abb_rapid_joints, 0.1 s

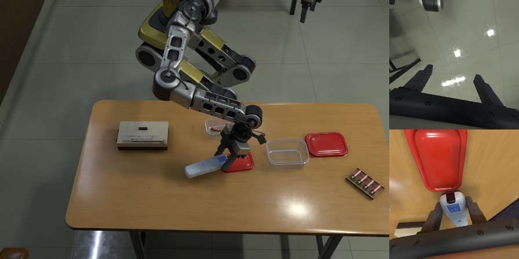R joints 55 78 -68 90 67 -101 147, 333 -543 569, -33 -34 -88, 71 -70 1, 48. L joints 81 57 -74 114 89 -100 48, 399 235 678, 0 0 -100, 15 99 0, 88. Torso joints 105. Base. Camera 616 -1336 1755, -28 57 -77, 91 42 -1
T_ROB_R: MoveAbsJ [55.0,77.5,-68.2,89.7,66.8,-100.9,146.7], vmax, fine, tool0;
T_ROB_R: g_MoveTo 48.3;
T_ROB_L: MoveAbsJ [81.2,56.7,-73.8,114.4,89.3,-100.3,48.0], vmax, fine, tool0;
T_ROB_L: g_MoveTo 88.3;
Set_torso [105.2];
Set_base [0.0,0.0,0.0];

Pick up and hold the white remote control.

T_ROB_R: MoveAbsJ [55.1,78.6,-68.2,104.3,61.0,-99.6,135.9], vmax, fine, tool0;
T_ROB_R: g_MoveTo 38.3;
Set_base [-0.1,0.0,0.0];
